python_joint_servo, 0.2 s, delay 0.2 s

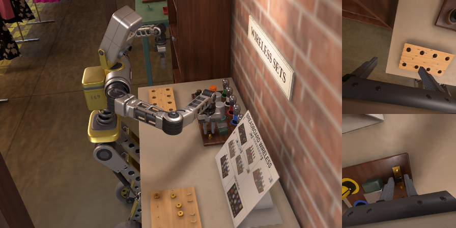R joints 82 40 -90 92 -96 85 -37, 478 -185 56, 0 -1 -100, -100 0 0, 28. L joints 107 93 -90 128 -80 104 -143, 290 370 192, 0 0 -100, 0 -100 0, 110. Torso joints 371. Base. Camera 241 -1636 1216, 3 82 -58, 99 -9 -7
right.servo_j([1.437, 0.701, -1.578, 1.614, -1.681, 1.488, -0.651])
right.gripper.move(0.028)
left.servo_j([1.875, 1.621, -1.570, 2.239, -1.390, 1.817, -2.500])
left.gripper.move(0.110)
torso.move(0.371)
base.move(0.000, 0.000, 0.000)

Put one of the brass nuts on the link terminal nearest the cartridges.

right.servo_j([1.484, 0.861, -1.544, 1.779, -1.638, 1.549, -0.652])
right.gripper.move(0.038)
